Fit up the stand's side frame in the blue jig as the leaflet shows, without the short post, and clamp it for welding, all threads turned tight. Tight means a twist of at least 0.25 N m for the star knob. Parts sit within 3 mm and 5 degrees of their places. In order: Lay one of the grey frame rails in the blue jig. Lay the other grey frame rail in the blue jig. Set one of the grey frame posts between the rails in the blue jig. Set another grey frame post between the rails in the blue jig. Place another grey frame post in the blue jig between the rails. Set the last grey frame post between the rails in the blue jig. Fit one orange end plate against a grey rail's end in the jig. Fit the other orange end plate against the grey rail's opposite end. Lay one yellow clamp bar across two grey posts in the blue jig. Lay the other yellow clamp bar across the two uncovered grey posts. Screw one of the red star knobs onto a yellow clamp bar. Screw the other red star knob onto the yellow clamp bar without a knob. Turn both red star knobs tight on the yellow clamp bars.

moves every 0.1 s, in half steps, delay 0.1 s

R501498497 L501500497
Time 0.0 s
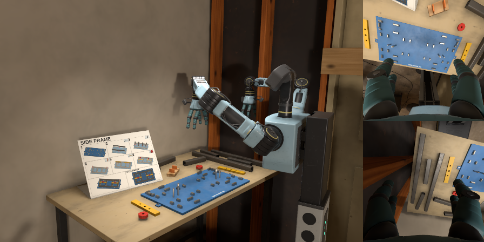C511 R609588754500600500447500415112t519434631i519566631m481566631r481434631e678538720 L524583666500600500553500585112t519566631i519434631m481434631r481566631e536543591

B503503500
B509512500
L497500495 B518524500
R491498491 B527535501
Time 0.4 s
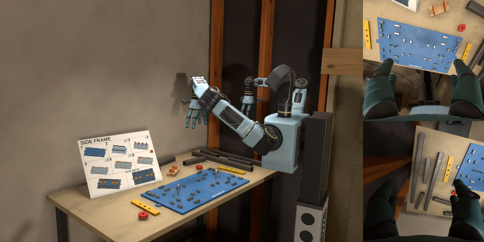C511 R607588753499600500447499415112t519434631i519566631m481566631r481434631e675538719 L521583665500600499553501585112t519566631i519434631m481434631r481566631e534543590

B533543501
B535547501
B535546501
B533542501
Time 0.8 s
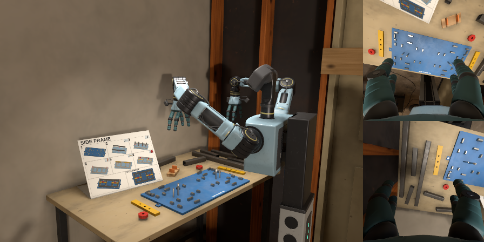C511 R582588743500600500448500415112t519434631i519566631m481566631r481434631e654538711 L496584655501600500552500585112t519566631i519434631m481434631r481566631e513543582

B528536501
B520527500
B511515500
hold
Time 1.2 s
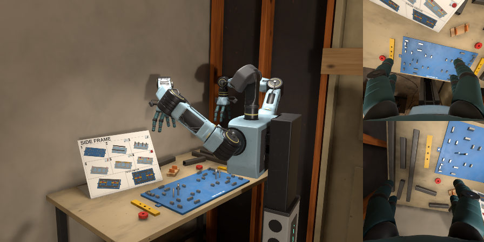C511 R565588737500600500448500415112t519434631i519566631m481566631r481434631e636539704 L480584648501600500552500585112t519566631i519434631m481434631r481566631e495543575

hold
hold
hold
hold
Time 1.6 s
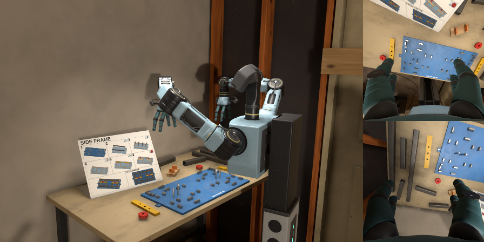C511 R567588737500600500448500415112t519434631i519566631m481566631r481434631e635539703 L482583649500600500552500585112t519566631i519434631m481434631r481566631e493543574

hold
hold
hold
hold
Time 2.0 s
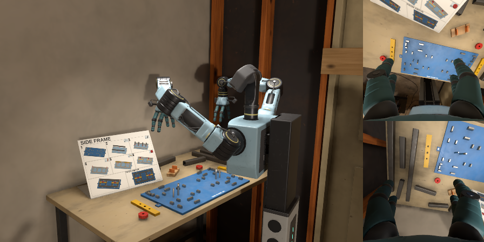C511 R565588737500600500448500415112t519434631i519566631m481566631r481434631e635538704 L480584648500600500552500585112t519566631i519434631m481434631r481566631e493543574

hold
hold
hold
R501498497
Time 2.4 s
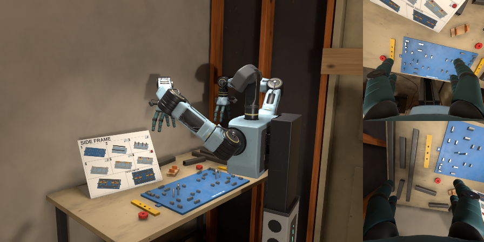C511 R566588737500600500448500415112t519434631i519566631m481566631r481434631e635538704 L481583649500600500552500585112t519566631i519434631m481434631r481566631e493543574

R507498501501502502500
R518498508499506503500
R529500516500510504500
R541502525499516507500
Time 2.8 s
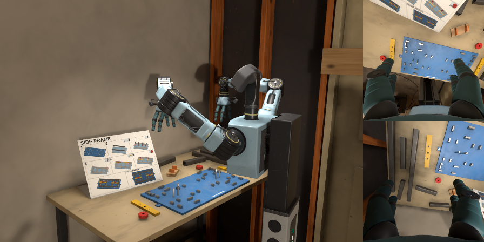C511 R567588739499600500446499416112t519434631i519566631m481566631r481434631e636539703 L481584649500600500552500585112t519566631i519434631m481434631r481566631e493543574

R551508531499520510500
R561514537497522511500
R568524540495524512500e547544499
R570534539491526512500e548556504
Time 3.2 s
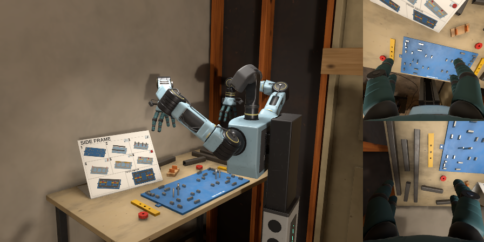C511 R575590744493600499438495422112t519434631i519566631m481566631r481434631e643543703 L481584649500600500552500585112t519566631i519434631m481434631r481566631e493543574

R566548537489526513500e547566506
R558562532487524514500e543574508
R546574522484520513500e535584515
R529584516483516511500e526586518
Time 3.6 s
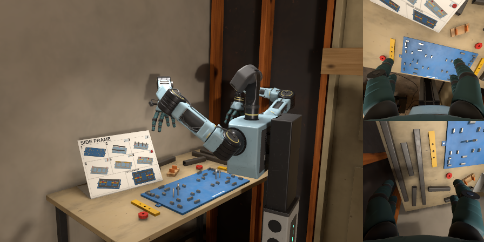C511 R588599752482598493426482435112t519434631i519566631m481566631r481434631e652555703 L481583649500600500552500585112t519566631i519434631m481434631r481566631e493543574

R509590509482512510500e510590526
R489592504483506507500e498586529
R469586497484500504500e484584534
R455578493489494501500e471572539
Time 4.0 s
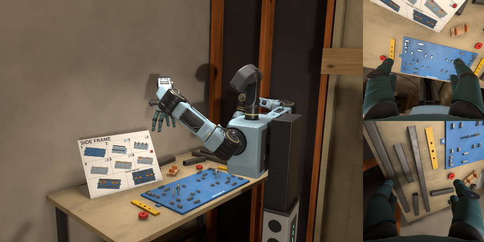C511 R589614754475596484424471442112t519434631i519566631m481566631r481434631e655570707 L481583649500600500552500585112t519566631i519434631m481434631r481566631e493543574

R442566491492490498500e462558539
R438554491497486495500e452544538 Le500504504
R436542492502486492500e449530537 Le498504505
R439526497509486491500e448514533
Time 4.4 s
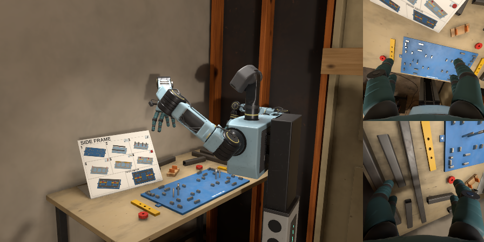C511 R579628753478595477427468439112t519434631i519566631m481566631r481434631e649582713 L481583649500600500552500585112t519566631i519434631m481434631r481566631e493543574

R446514502512486489500
R455504506516488487500
R466494512517490486500e457486521
R475488516519492485500e461486517
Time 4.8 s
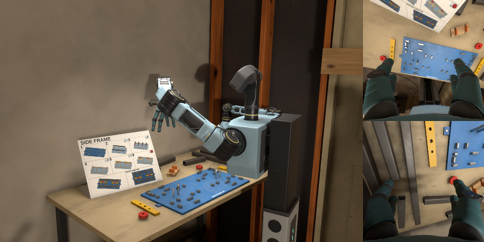C511 R569631754487598482431478431112t519434631i519566631m481566631r481434631e640583719 L481584649500600500552500585112t519566631i519434631m481434631r481566631e493544574

R484482520520494487500e467486514
R491480521518496488500e475470509 Le501500502
R495478521518498490500e481466503
R502476520516500491500e486466503
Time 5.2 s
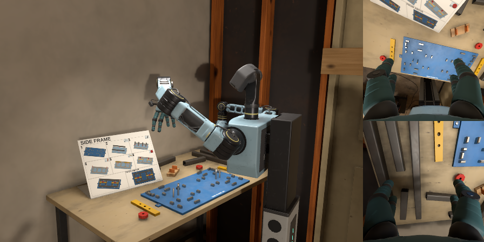C511 R566629757495600492432491427112t519434631i519566631m481566631r481434631e634580721 L481584649500600500552500585112t519566631i519434631m481434631r481566631e493543574

R508476518516502491500e489470501
R507484512
hold
R502496499502500499500
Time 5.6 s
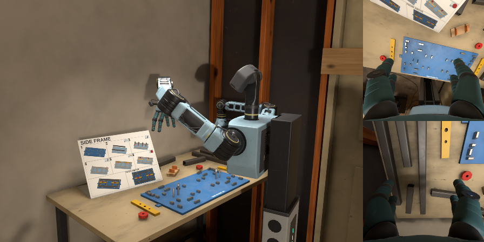C511 R567625761499600500432499427112t519434631i519566631m481566631r481434631e633576722 L481583649500600500552500585112t519566631i519434631m481434631r481566631e493543574

hold
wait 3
R502496495
hold
R502496495
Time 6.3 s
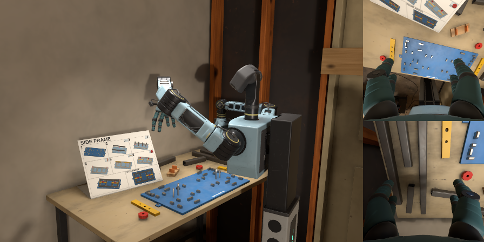C511 R567625761500600500432500427112t519434631i519566631m481566631r481434631e633576722 L481584649500600500552500585112t519566631i519434631m481434631r481566631e493543574

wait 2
R501502497t500501500i500499500m500499500r500501500
R501516497t500512500i500488500m500488500r500512500
R501536497
R503558496t500511500i500489500m500489500r500511500
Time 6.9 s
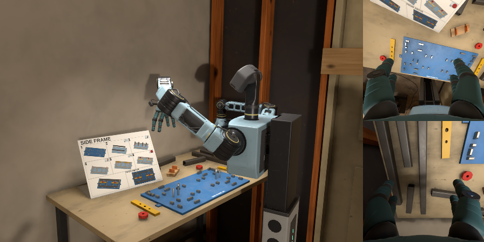C511 R567626761500600500432500427110t519437631i519563632m481563632r481437632e633576722 L481583649500600500552500585112t519566631i519434631m481434631r481566631e493543574

R503572496t500510499i500490499m500490499r500510499e499518503
R503572496t500511500i500489500m500489500r500511500e497518504
R503562496t500511500i500489500m500489500r500511500e496514505
R501544497500500500500t500512500i500489500m500489500r500511500e496508505
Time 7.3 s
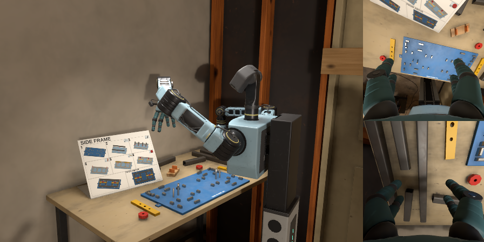C511 R567638761500600500432500427081t519452631i519549631m481549631r481451631e633579722 L481584649500600500552500585112t519566631i519434631m481434631r481566631e493543574

R501530497t500512500i500489500m500489500r500511500e495504503
Rt500511500i500489500m500489500r500511500e496504502
R500504496t500505500i500490500m500490500r500510500
Rt500504500i500495500m500495500r500505500
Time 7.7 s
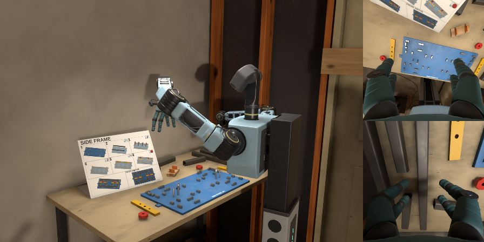C511 R567644761500600500432500427054t519466631i519537631m481537631r481463631e633580722 L481584649500600500552500585112t519566631i519434631m481434631r481566631e493543574

Rt500503499i500497499m500497499r500503499
Rt500510498i500488497m500488497r500512497
Rt500501500i500498500m500498500r500502500
hold
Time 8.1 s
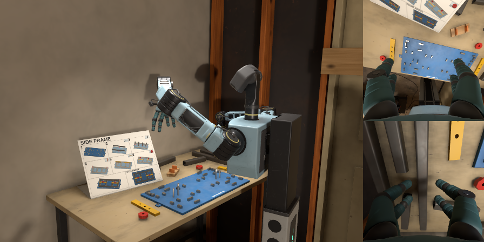C511 R567645760500600500432500427042t519472630i519530631m481530631r481470631e633580722 L481583649500600500552500585112t519566631i519434631m481434631r481566631e493543574

Rt500495501i500504501m500504501r500496501
hold
Rt500499500
hold
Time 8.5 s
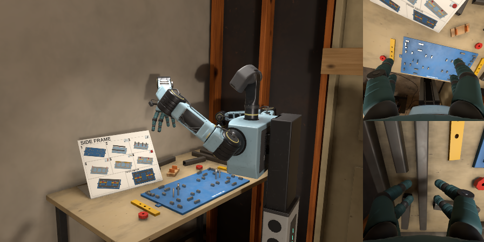C511 R567645761500600500432500427043t519470631i519529631m481529631r481471631e633580722 L481583649500600500552500585112t519566631i519434631m481434631r481566631e493543574

hold
R502512499
R503530501
R502552504
R502566504
R501568502503500501500
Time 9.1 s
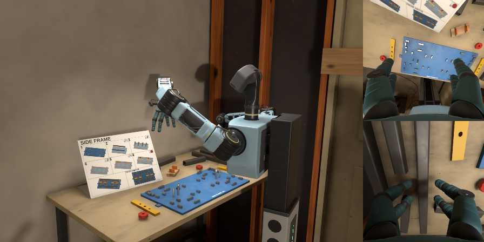C511 R567649761500600500432500427044t519470631i519530631m481530631r481470631e632581722 L481583649500600500552500585112t519566631i519434631m481434631r481566631e493543574

R502562499t500505500i500495500m500495500r500505500e487514505 Le498502505
R501546497
R503532496t500505500i500495500m500495500r500505500
R501516497t500505500i500495500m500495500r500505500
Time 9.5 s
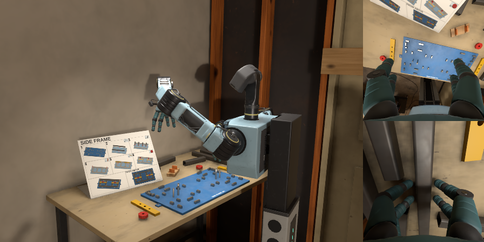C511 R567660762500600500432500427040t519472631i519528631m481528631r481472631e629582723 L481584649500600500552500585112t519566631i519434631m481434631r481566631e493543574

Rt500505500i500495500m500495500r500505500
Rt500505500i500495500m500495500r500505500
Rt500501500i500501500m500501500r500505500
Rt500505499i500492498m500492498r500508498
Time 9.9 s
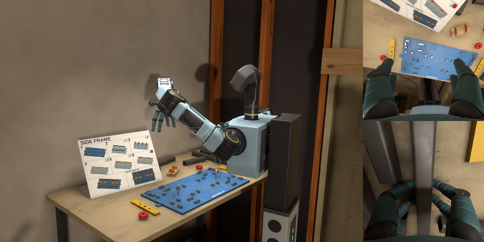C511 R567663762500600501432500427030t519478631i519524631m481524631r481478631e629583723 L481583649500600500552500585112t519566631i519434631m481434631r481566631e493543574

Rt500515494i500477491m500477491r500522491
Rt500523489i500464482m500464482r500533482
R501496497t500524488i500462479m500462479r500536480
R501482497t500523489i500463480m500463480r500535481
R502464495
R498440480500494500500
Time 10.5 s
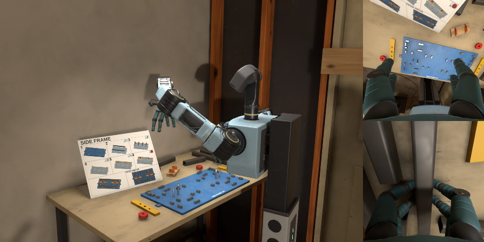C511 R567663762500600500432500427025t519480630i519522631m481522631r481480631e629583723 L481584649500600500552500585112t519566631i519434631m481434631r481566631e493543574

R497424461500488500500
R491414430500476500500
R487416405500468500500
R483428386500460500500
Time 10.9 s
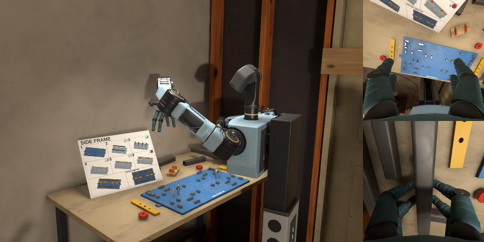C511 R566652754500600500439500421025t519480630i519522631m481521631r481480631e634583722 L481583649500600500552500585112t519566631i519434631m481434631r481566631e493543574

R482442380500458500500
R478452377500456500500
R475456375499456498500
R474462373497456499500
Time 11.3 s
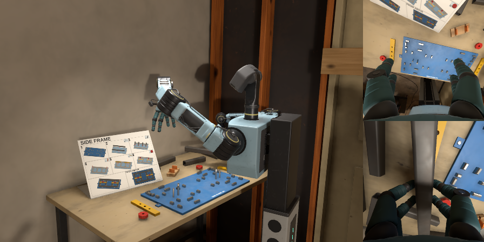C511 R563643734500600501461501408025t519480630i519522631m481521631r481480631e638583720 L481584649500600500552500585112t519566631i519434631m481434631r481566631e493543574

R473466371497456499500
R473470371498454501500
R473472371498454501500e450474516
R473476371498456501500e435470519
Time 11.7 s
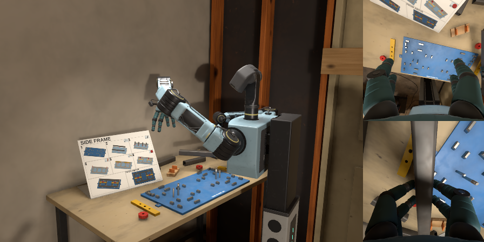C511 R558638714500600501484501401025t519481630i519522631m481521631r481480631e635582721 L481584649500600500552500585112t519566631i519434631m481434631r481566631e493543574

R472480369497456499500e420464521
R472486369499456498500e406462520
R474490369499454498500e394458515
R474494370500454500500e378458503
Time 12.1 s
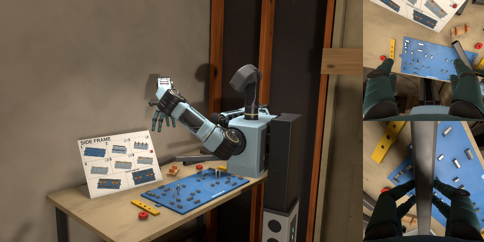C511 R553636692500600501511501401025t519480630i519522631m481521631r481480631e622576725 L481584649500600500552500585112t519566631i519434631m481434631r481566631e493543574

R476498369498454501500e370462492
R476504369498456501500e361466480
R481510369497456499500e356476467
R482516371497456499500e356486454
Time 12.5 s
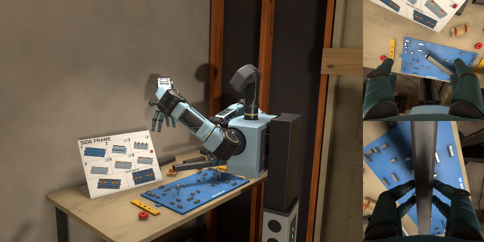C511 R548637670500600502538502407025t519480630i519522631m481521631r481480631e599569725 L481584649500600500552500585112t519566631i519434631m481434631r481566631e493543574

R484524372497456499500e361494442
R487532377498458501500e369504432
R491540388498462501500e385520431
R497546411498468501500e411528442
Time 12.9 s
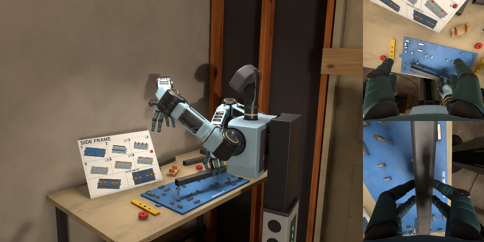C511 R545642648500600501561501420025t519480630i519522631m481521631r481480631e573567715 L480584649500600500552500585112t519566631i519434631m481434631r481566631e493543574

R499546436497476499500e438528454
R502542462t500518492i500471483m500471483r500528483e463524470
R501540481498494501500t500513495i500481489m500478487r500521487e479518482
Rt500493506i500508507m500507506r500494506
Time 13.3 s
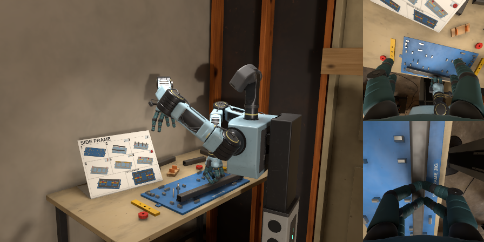C511 R544651635500600501573500431000t519493625i519503624m481505625r481495625e560572705 L481584648500600500552500585112t519566631i519434631m481434631r481566631e493543574

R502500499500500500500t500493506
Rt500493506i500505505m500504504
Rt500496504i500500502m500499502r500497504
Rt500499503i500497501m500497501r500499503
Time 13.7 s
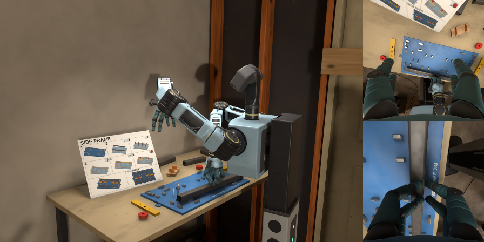C511 R544651635500600501573501431002t519492629i519510631m481511631r481494628e559571705 L481584648500600500552500585112t519566631i519434631m481434631r481566631e493543574

Rt500500502i500496500m500496500
R503508501t500495502i500501500m500501500r500494503 Lt500498500i500502500m500502500r500497500
R503502514500506500500t500478502i500517500m500515500r500476502 L516508496500492500500t500488500i500512500m500512500r500488500
R501492536500512500500t500473502i500522500m500520500r500466501 L533524493500482500500t500488500i500512500m500512500r500488500
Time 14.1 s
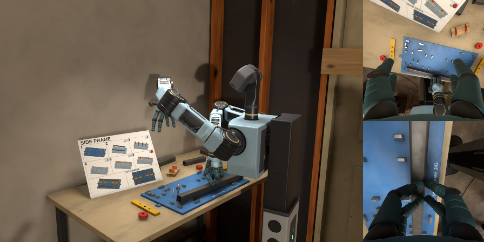C511 R544650635500600501573501431000t519493629i519509631m481510631r481495629e559571705 L481584648500600500552500585112t519565631i519435631m481435631r481565631e493543574

R502480565500522500500t500468500r500464500 L553544493500470500500t500489500i500511500m500511500r500489500
R504468587500528500500t500482499 L572560490500460500500t500489500i500511500m500511500r500489500
R511464603500536500500t500498500r500497500 L589570488500450500500t500489500i500511500m500511500r500489500
R516466617500540500500t500507501r500507501 L599578485500444500500t500489500i500511500m500511500r500489500
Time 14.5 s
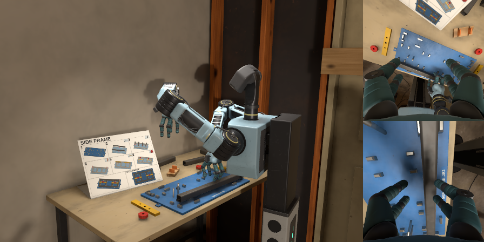C511 R544647647500600501563501422052t519461630i519529631m481529632r481460630e569570712 L490592647500600500534500594084t519549631i519449631m481449631r481550631e492543571

R524472623500544500500r500509501 L602582483500442500500t500489500i500511500m500511500r500489500e508486498
R528480626502546499500 L602584483499440498500t500489500i500511500m500511500r500489500e513482507
R535488627502546499500t500502500r500503500 L604586482499440498500t500489500i500511500m500511500r500489500
R539494625502546499500 L604586482501440497500t500495500i500510500m500510500r500490500
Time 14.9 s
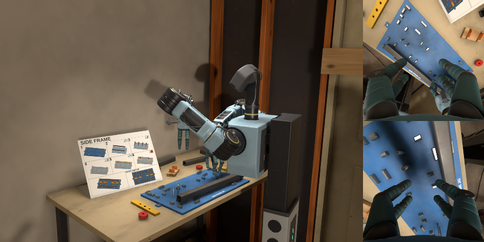C511 R548642669499600500540500408045t519469631i519530631m481530632r481468631e594570724 L508607645499600500499500600058t519536631i519462632m481462632r481538631e494541570

R543498625502546499500 L602586483502440499500t500496500i500505500m500505500r500495500
R547502623502546499500 L602584483502440499500i500502499m500502499r500498499
R550506621502544499500 L600582482500440500500t500492498i500508498m500508498r500492498
R553508622504544498500 L595580482499444498500t500499500i500502500m500502500r500499500
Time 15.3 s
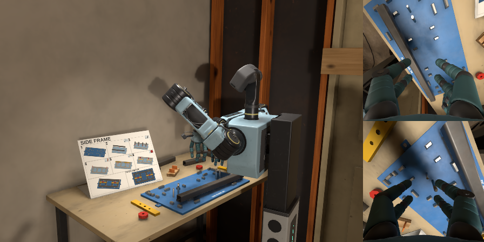C511 R555642691499600499513499401044t519470631i519530631m481530632r481469631e621576725 L526623642499600500463500593046t519530631i519469631m481469631r481531631e498537576

R556510620504542498500 L583570484501450497500t500501500
R558510619504542498500 L570558487502458499500e549490553
R559510616502542499500 L552544490502468499500r500501500e544492542
R563510614502542499500 L536530491500478500500
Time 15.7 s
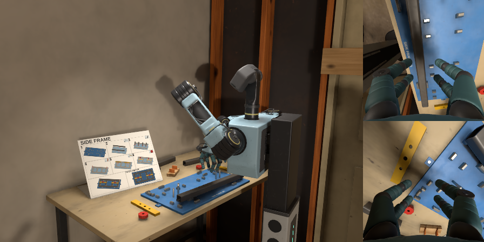C511 R565644713499600500487499401044t519470631i519530631m481530632r481469631e639584719 L541635640499600500437500578043t519530631i519470631m481470631r481530631e506535587

R564510613502540499500e544526467 L521516493
R565508615501538497500e536522474 L509506495
R567506614502536499500e529516477
R569506613502536499500e518514483
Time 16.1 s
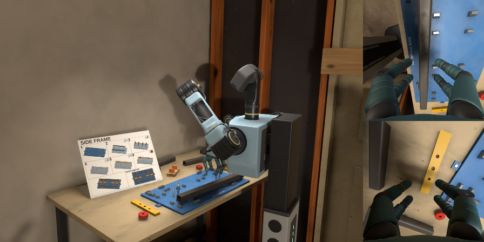C511 R576646733500600499463499407044t519470631i519530631m481530632r481469631e649588713 L544638639499600499432500573044t519530631i519470631m481470631r481530631e511534591

R570502612504534498500
R571500609504532498500
R574498605504530498500
R571496600502528499500
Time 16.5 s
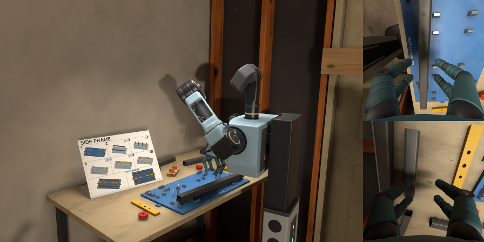C511 R587647751500600499447499415044t519470631i519530631m481530632r481469631e652590711 L544638639499600500432500573044t519530631i519470631m481470631r481530631e511534591

R564492588502524499500
R554492573502518499500
R539492554504512498500e486498512
R527494537504508498500
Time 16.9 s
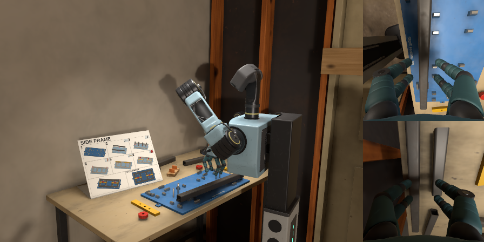C511 R599646769500600499434499425044t519470631i519530631m481530632r481469631e650588712 L544638639499600500432500573044t519530631i519470631m481470631r481530631e511534591

R516496521502506499500
hold
hold
R501498497502500499500
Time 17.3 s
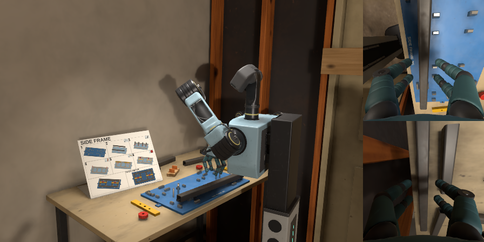C511 R602646773500600499431499427044t519470631i519530631m481530632r481469631e649588713 L544638639499600500432500573044t519530631i519470631m481470631r481530631e511534590

hold
hold
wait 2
L503500496
hold
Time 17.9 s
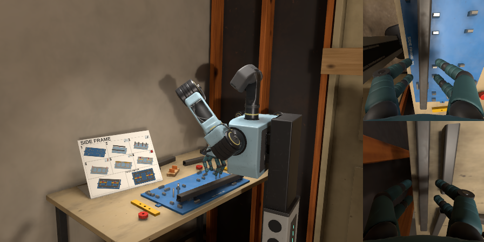C511 R602646773500600500431500427044t519470631i519530631m481530632r481469631e649588713 L544638639499600500432500573044t519530631i519470631m481470631r481530631e511534591

L502498495
hold
hold
hold
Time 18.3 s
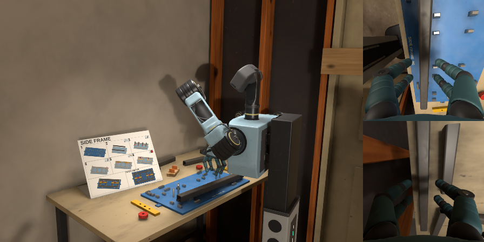C511 R602646773500600500431500427044t519470631i519530631m481530632r481469631e649588713 L545638639499600500432500573044t519530631i519470631m481470631r481530631e511534590

L499514498502498499500
L499532498
L498554496
L498568496
L499570498
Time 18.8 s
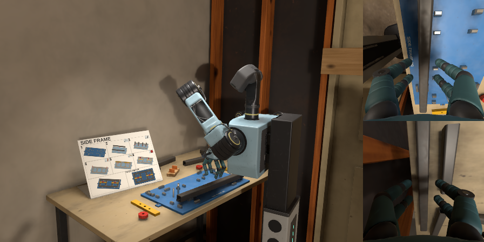C511 R602646773500600500431500427044t519470631i519530631m481530632r481469631e649588713 L544641639500600500431500572044t519530631i519470631m481470631r481530631e511536593

L501564497t500495500i500506500m500506500r500495500
L501548497
L500532496t500495500r500495500e499520519
L501516497t500495500i500506500m500506500r500495500e489518508
